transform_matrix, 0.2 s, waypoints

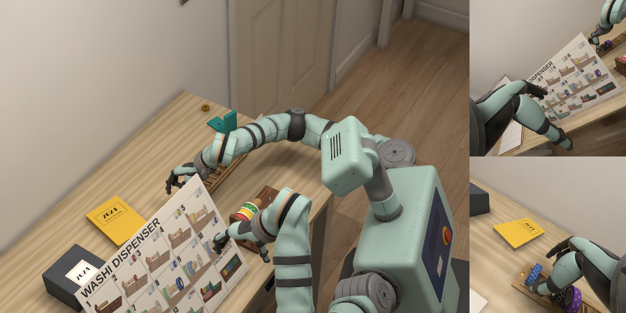R 689 -10 73, 8 34 -94, 97 -25 -1, 37, tips 13 5 105, 13 73 106, 5 36 62. L 405 300 316, 0 0 -100, -100 0 0, 81, tips 13 10 103, 18 -89 104, 3 -90 105. Base. Camera 92 1209 1533, 24 -67 -70, -95 -33 -1
right matrix: 0.237 0.968 0.082 0.689 0.906 -0.250 0.342 -0.010 0.351 -0.007 -0.936 0.073; gripper: 0.037; thumb: 0.013 0.005 0.105; index: 0.013 0.073 0.106; middle: 0.005 0.036 0.062
left matrix: 0.001 -1.000 -0.001 0.405 -1.000 -0.001 -0.002 0.300 0.002 0.001 -1.000 0.316; gripper: 0.081; thumb: 0.013 0.010 0.103; index: 0.018 -0.089 0.104; middle: 0.003 -0.090 0.105
base: 0.000 0.000 0.000

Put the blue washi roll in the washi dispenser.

right matrix: 0.234 0.968 0.089 0.691 0.906 -0.251 0.340 -0.002 0.352 0.001 -0.936 0.038; gripper: 0.038
left matrix: 0.001 -1.000 -0.001 0.404 -1.000 -0.001 -0.002 0.299 0.002 0.001 -1.000 0.317
base: 0.000 0.001 0.000
